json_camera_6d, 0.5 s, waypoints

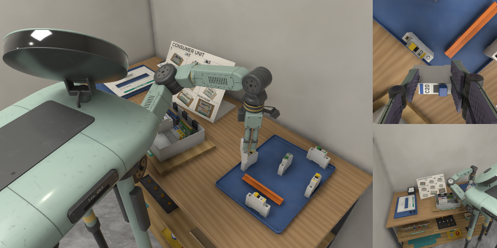R 223 61 959, 5 78 63, -9 63 -77, 44. Base. Camera 829, -4 -78 -63
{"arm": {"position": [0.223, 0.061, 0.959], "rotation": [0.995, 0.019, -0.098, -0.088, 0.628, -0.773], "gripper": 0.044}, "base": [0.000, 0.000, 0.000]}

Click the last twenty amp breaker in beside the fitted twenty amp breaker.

{"arm": {"position": [0.055, -0.011, 1.049], "rotation": [0.830, 0.323, -0.454, -0.556, 0.541, -0.631], "gripper": 0.035}, "base": [0.000, 0.000, 0.000]}
